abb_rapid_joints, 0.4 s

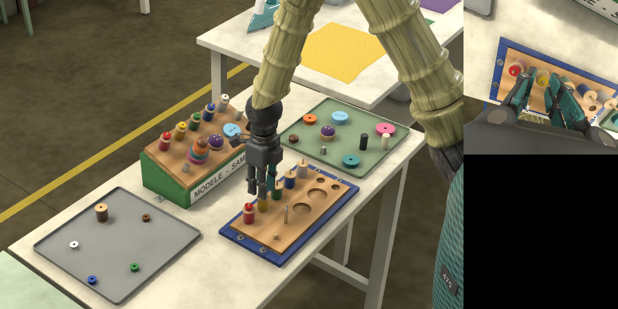R joints 152 14 -37 134 22 -17 -13, 427 -509 103, 0 0 -100, -73 -69 0, 27. Torso joints 658. Base. Camera 794 785 1204, -18 -78 -60, -98 22 0
MoveAbsJ [152.2,13.8,-36.7,134.1,21.8,-16.8,-12.7], vmax, fine, tool0;
g_MoveTo 27.0;
Set_torso [657.7];
Set_base [0.0,0.0,0.0];

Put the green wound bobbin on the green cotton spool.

MoveAbsJ [148.8,8.1,-31.3,128.2,24.9,-22.9,-7.4], vmax, fine, tool0;
Set_base [-0.1,0.0,0.0];
